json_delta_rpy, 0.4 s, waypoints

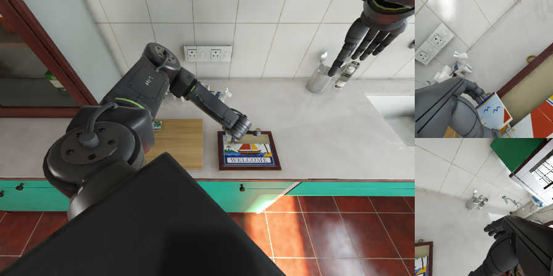R 530 93 467, 0 0 -100, 100 0 0, 81, tips 13 -10 103, 18 89 104, 3 90 105, -11 90 102, -24 88 86. L 486 292 56, -1 1 -100, -69 -73 0, 52, tips 13 -6 104, 20 -71 105, 5 -71 105, -8 -34 52, -18 -33 47. Base. Head 46 55. Camera 105 54 657, 40 41 -82, 72 -70 0

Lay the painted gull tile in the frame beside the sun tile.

{"right": {"position": {"x": -0.5, "y": 0.2, "z": 0.1}, "rotation": {"roll": 0.1, "pitch": 0.0, "yaw": 0.0}}, "left": {"position": {"x": 47.2, "y": -14.7, "z": -12.6}, "rotation": {"roll": 0.0, "pitch": -0.8, "yaw": -0.4}, "grip": 0.46, "thumb": {"thumb_x": 0.2, "thumb_y": -4.9, "thumb_z": 0.0}, "index": {"index_x": -0.1, "index_y": 1.5, "index_z": 0.0}, "middle": {"middle_x": -0.1, "middle_y": 2.7, "middle_z": -0.5}, "ring": {"ring_x": -0.1, "ring_y": -0.1, "ring_z": -0.1}, "little": {"little_x": 0.4, "little_y": 0.0, "little_z": 0.3}}, "base": {"forward": 0.1, "left": 0.0, "turn_left": 0.0}}
